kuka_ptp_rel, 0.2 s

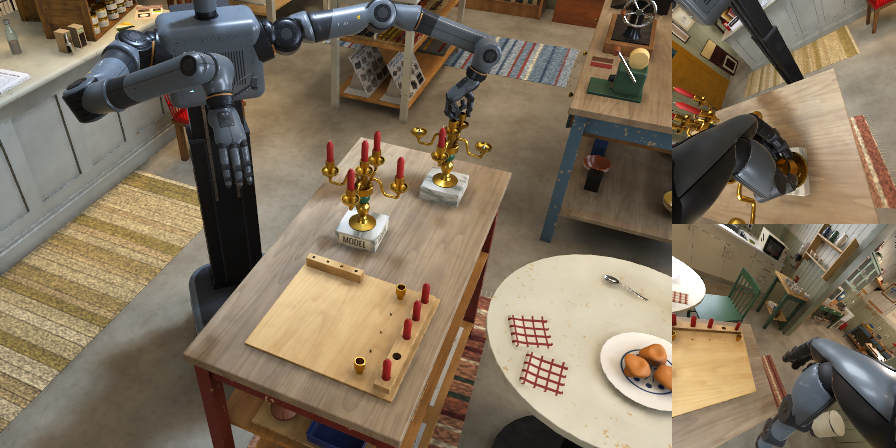R joints 79 45 -47 90 -123 91 -127, 607 -25 424, 0 0 -100, 100 0 0, 96, tips 17 -13 122, 29 106 123, 6 107 125, -18 107 121. L joints 32 103 -91 38 -26 92 8, 252 752 242, 8 24 -97, 20 95 26, 21, tips 16 -27 123, 25 -64 125, 6 -65 124, -14 -43 56. Torso joints 796. Base. Camera 1791 -164 1205, -74 23 -63, 30 95 0

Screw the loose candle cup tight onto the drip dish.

R: PTP_REL {A1 -0.03, A2 0.07, A3 0.03, A4 0.06, A5 0.03, A6 -0.01, A7 -0.01}
L: PTP_REL {A1 1.99, A2 2.06, A3 2.29, A4 4.23, A5 -11.32, A6 -0.99, A7 -18.39}
L: GRIP(6.4)
L: SET_thumb({thumb_x 0.4, thumb_y -1.4, thumb_z 0.0})
